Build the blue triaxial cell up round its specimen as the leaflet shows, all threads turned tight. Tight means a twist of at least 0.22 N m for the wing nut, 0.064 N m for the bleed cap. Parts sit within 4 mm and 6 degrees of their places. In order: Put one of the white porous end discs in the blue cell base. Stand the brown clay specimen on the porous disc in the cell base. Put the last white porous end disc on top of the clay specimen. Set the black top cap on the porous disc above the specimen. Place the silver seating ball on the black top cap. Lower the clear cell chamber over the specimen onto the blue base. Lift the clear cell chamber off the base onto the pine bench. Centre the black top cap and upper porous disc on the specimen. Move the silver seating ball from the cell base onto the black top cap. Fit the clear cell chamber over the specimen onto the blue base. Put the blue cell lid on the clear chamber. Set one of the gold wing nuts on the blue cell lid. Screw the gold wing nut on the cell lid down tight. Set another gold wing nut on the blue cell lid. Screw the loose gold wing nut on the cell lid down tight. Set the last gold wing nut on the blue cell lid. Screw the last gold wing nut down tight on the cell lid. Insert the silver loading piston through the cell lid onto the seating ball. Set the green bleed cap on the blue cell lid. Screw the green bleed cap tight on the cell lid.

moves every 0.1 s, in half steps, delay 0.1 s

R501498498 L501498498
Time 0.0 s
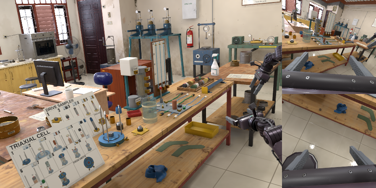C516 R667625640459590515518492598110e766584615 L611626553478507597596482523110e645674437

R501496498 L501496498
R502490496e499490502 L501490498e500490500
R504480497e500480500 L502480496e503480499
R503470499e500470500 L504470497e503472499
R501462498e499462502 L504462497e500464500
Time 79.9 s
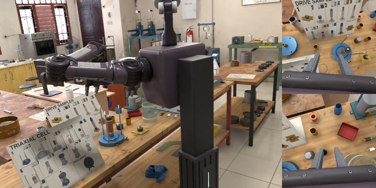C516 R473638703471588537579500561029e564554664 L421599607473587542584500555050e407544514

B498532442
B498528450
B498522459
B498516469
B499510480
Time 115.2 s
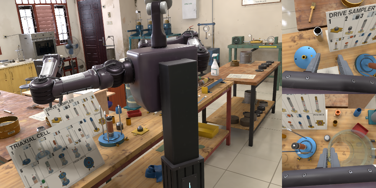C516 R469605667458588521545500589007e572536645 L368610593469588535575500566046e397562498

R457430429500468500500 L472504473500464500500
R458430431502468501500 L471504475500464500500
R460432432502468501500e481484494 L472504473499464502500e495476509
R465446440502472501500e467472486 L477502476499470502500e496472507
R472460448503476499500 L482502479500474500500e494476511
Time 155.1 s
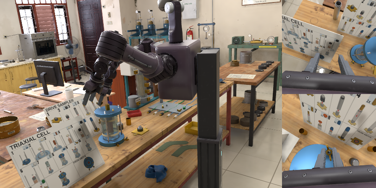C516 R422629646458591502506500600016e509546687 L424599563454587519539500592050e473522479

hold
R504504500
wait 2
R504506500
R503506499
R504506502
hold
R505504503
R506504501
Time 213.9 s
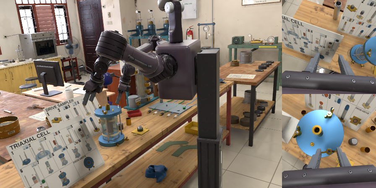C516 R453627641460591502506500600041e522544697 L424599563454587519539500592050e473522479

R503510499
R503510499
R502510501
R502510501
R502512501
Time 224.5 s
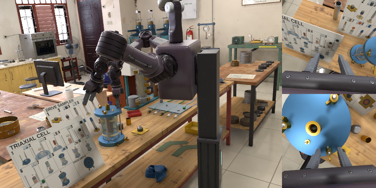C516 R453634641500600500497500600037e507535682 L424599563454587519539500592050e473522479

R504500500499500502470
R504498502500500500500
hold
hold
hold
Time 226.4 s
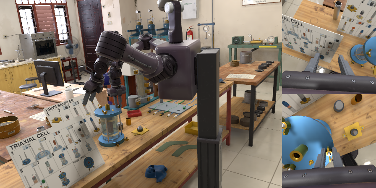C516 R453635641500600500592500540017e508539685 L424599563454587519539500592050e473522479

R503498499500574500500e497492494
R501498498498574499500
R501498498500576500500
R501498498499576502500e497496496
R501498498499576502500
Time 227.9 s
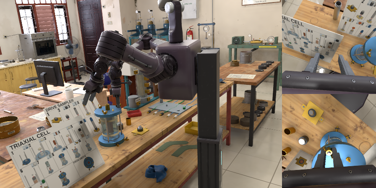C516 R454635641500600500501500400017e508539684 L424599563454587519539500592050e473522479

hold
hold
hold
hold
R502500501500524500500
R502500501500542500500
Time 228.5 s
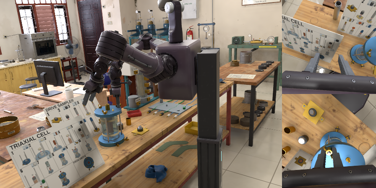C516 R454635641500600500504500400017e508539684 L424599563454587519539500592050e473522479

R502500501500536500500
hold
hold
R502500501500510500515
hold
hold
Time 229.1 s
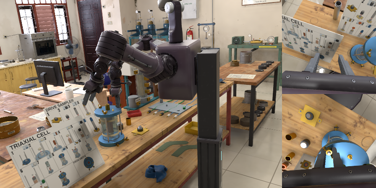C516 R454635641500600500488500401017e508540685 L424599563454587519539500592050e473522479

hold
hold
hold
R504498500
hold
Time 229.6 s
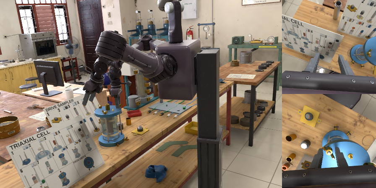C516 R453635641500600500485500401032e508541685 L424599563454587519539500592050e473522479

hold
hold
R504470502e505478498
R507442508500496500500e515450497
R519434531499488497500e530446507
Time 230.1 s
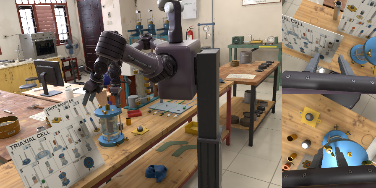C516 R454628642500600500486500401032e509535685 L423599563454587519539500592050e473522479

R534444555498482495500e545450518
R543472579499476493500e551460523
R548500591499470493503e549482527
R550514596500468491500e547498530
R552514597502468492500e544502529
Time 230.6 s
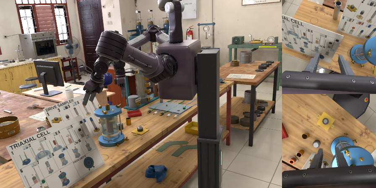C516 R465623662507600500510499400032e524527692 L424599563454587519539500592050e473522479

R553512595502468492500e542498523
R554514593502470492500
R551514594504470493500
R550514596505468491504
R550514596505468491500e528502511
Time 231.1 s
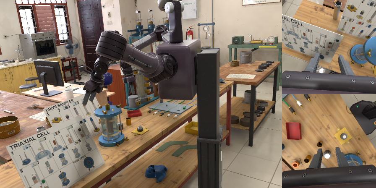C516 R480628692514599506542500409039e536528699 L424599563454587519539500592050e473522479

R551514594504468493500e529500509
R550512596506468494500e530506512
R550512596506468494500e532522517
R550512596506468494500e533524516
R551514594508470493500e532522513
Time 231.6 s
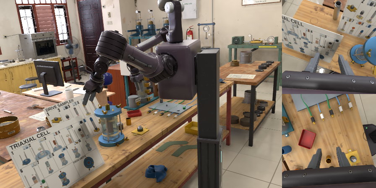C516 R492631716517598513565499424039e547532703 L424599563454587519539500592050e473522479

R546512594508468493500e533526514
R548512595507468495500e535532515
R548512595507468495500e537528511
R546512594509468496500e540534511
R546512594509468496500e540544511
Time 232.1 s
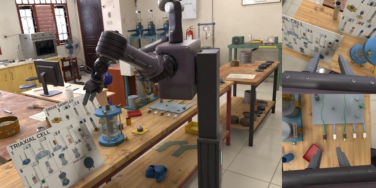C516 R505635743516596525585500447039e559540707 L424599563454587519539500592050e473522479

R546512594509468496500e539546508
R546512594508468498500e538544505
R546512594508470498500e536540501
R546512594510470499500e532534499
R544510595510468499500e526530498
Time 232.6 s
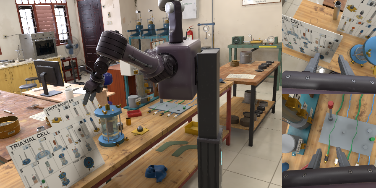C516 R518640770510593535596500473039e570552708 L424598563454587519539500592050e473522479

R542510594510468499500e519526499
R542510594511468501500
R542510594511468501500
R539510590509468500500
R529508571508474502500
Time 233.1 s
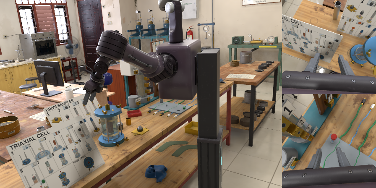C516 R530643796499590544600499503039e571556708 L424598563454587519539500592050e473522479

R519504552507482504500
R509500525504490502500
R500496504502496501500
hold
hold
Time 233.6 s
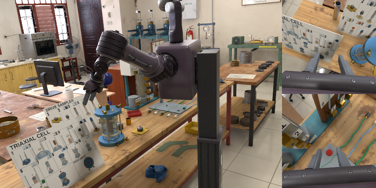C516 R533644804494589546599500512039e569558708 L424599563454587519539500592050e473522479

hold
hold
R500498496
R498496492
hold
hold
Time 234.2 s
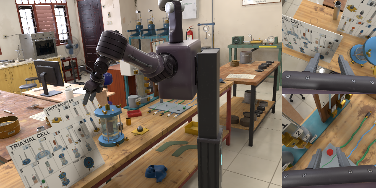C516 R532644803494589546599501512039e569557708 L424599563454587519539500592050e473522479

hold
R502516496
R503532495
R503536495
R503532495503500499500
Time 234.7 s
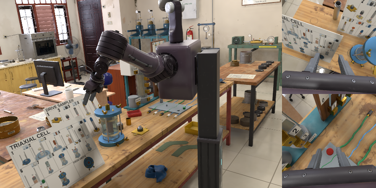C516 R532650803494589546599500512039e568559708 L424599563454587519539500592050e473522479

R503526495
R502516496
R502506496
hold
hold
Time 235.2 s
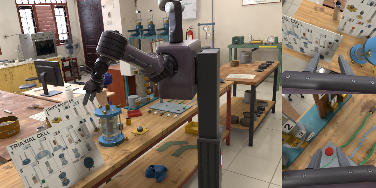C516 R533655803494588547599500512039e566561708 L424599563454587519539500592050e473522479

R501498498500500500461
hold
hold
R502496496
hold
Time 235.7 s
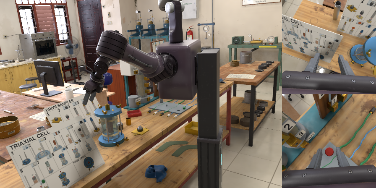C516 R532655803494588547599500512022e566561708 L424599563454587519539500592050e473522479

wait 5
R502494496
hold
hold
hold
R502466496
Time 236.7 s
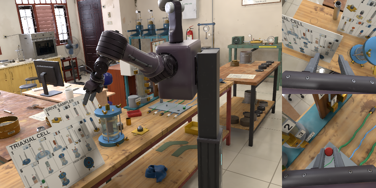C516 R533655803495588547599500512021e566561708 L424599563454587519539500592050e473522479

R500436496
R496412486500498500500
R489404474500494500500
R475420450500488500500
R458442427500482500500
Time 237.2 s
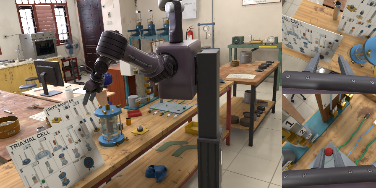C516 R531636799493588547599500515021e579556706 L424598563454587519539500592050e473522479

R450458413500480500500
R446468407500478500500
R445472406500478500500
R446472404497478501500
R447472405497478501500
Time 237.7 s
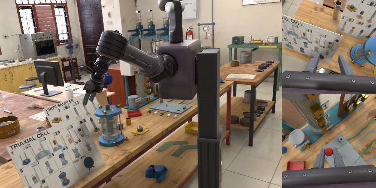C516 R517626776484588545594500534021e590558702 L424599563454587519539500592050e473522479

R447472405500478500500
R447472405500478500500
R447474405500478500500
R446474404498478499500
R446472404498478499500
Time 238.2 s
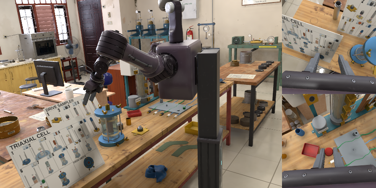C516 R502619750475588541585499553021e590558702 L424599563454587519539500592050e473522479

R446472404500478500500
R447472405499478502500
R449472406499478502500
R447470405500478500500
R449472406500478500500e448474515 Le499498502
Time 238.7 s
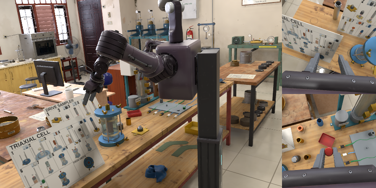C516 R488611725467588534572500569021e582555705 L424599563454587519539501592050e473522479

R449472406498478499500
R448470408500478500500
R449472406500478500500
R449472406500478500500e435456503
R449472406500478500500e434440496
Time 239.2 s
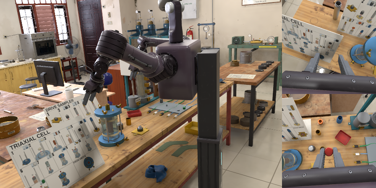C516 R473604699461588527556500583021e565545707 L424599563454587519539500592050e473522479

R449470406500478500500e432432487
R451470407500478500500e433436481
R451470407499478502500e435436473
R451472407499478502500e435440469
R451472407500478500500e431450467
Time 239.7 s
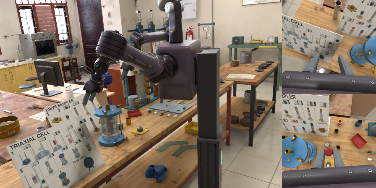C516 R458597674456588518538500593021e547527701 L424599563454587519539500592050e473522479

R453472408500478500500e431462464
R451472407500478500500e433468461
R451474407499478502500e435474457
R451478407499478502500e436478455
R453486410500478500500e436484455
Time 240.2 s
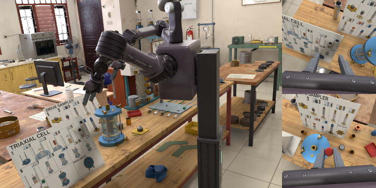C516 R444590648454588509518499598021e529518690 L424599563454587519539500592050e473522479

R463500427500482500500e446494461
R476510448499488502500e462502474
R488506475499494502500e481504489
R500500496e493502496
hold
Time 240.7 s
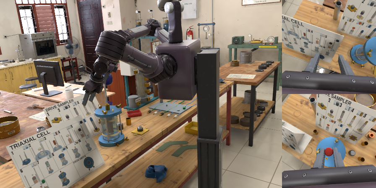C516 R436591633453588503506499600021e520518683 L423599563454587519539500592050e473522479

hold
hold
hold
R504500502
R504500505
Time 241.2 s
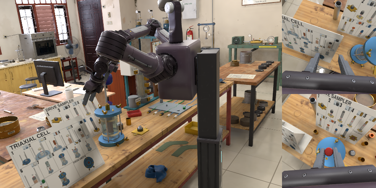C516 R436591633453588503506500600021e520518684 L424599563454587519539500592050e473522479

hold
hold
hold
hold
R503500499
R504506500
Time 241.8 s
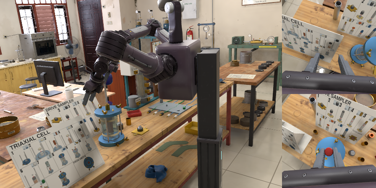C516 R436591634453588503506500600021e520518684 L424599563454587519539500592050e473522479

R504508502
R504508502
R504508502
R504510500
R504510500
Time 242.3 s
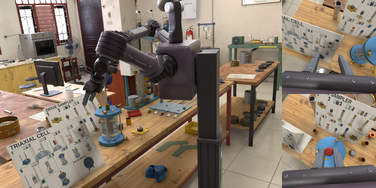C516 R436594634453588503506500600021e520519684 L424599563454587519539500592050e473522479

R504510502
R502508501
R502508501
R504510502
R504506500
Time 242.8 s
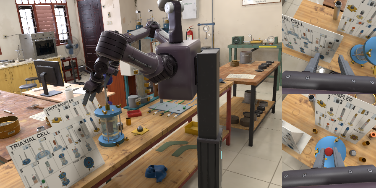C516 R436597634453588503506500600021e519520685 L424599563454587519539500592050e473522479

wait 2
R504498502
hold
R502510501
R503528499
R504542502
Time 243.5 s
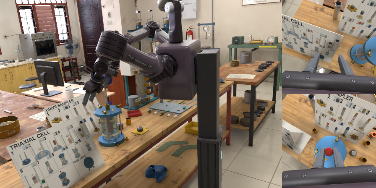C516 R436599634453588503506500600021e518522685 L424599563454587519539500592050e473522479

R504548502
R504544502
R504534500
R504522500e492508498
R504516500500498500519e495502497
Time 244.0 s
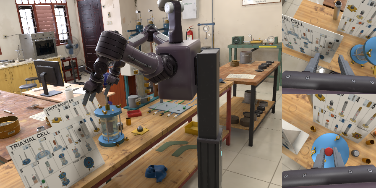C516 R436611634453588503506500600021e515527685 L424599563454587519539500592050e473522479

R504508502
R502502501
hold
hold
R504498500
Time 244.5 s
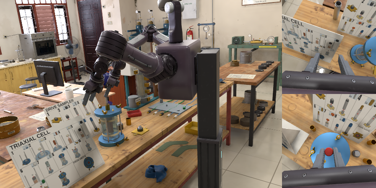C516 R436613634453588503505500600037e515527685 L424599563454587519539500592050e473522479

hold
hold
R504494502
R504470502
R508444507500502500500
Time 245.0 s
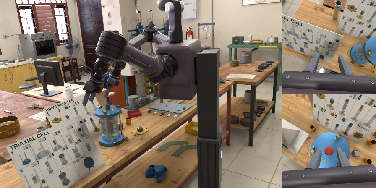C516 R436612634453588503505500600040e516526685 L424599563454587519539500592050e473522479

R525444530500512500500
R545462555500520500500
R558494573498524499500
R564524583498526499500e555516542
R565540586501528498500e552520538
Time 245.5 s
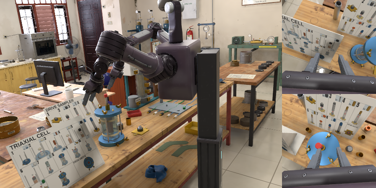C516 R446604647454588509521500598040e529525694 L424599563454587519539500592050e473522479

R564540583501528498497e553526536
R566540580501528498500e558532536
R568540581500528500500e562532532
R568540581498528499500
R568538581499528497500
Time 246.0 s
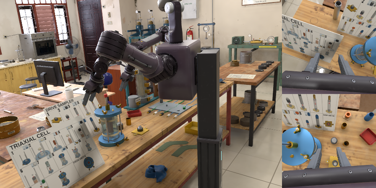C516 R464615670459589521546500589037e547533703 L424599563454587519539500592050e473522479

R570540580501530498500
R569538579500528500500
R567538578501528498500
R569540577501528498500
R570540575500528500497
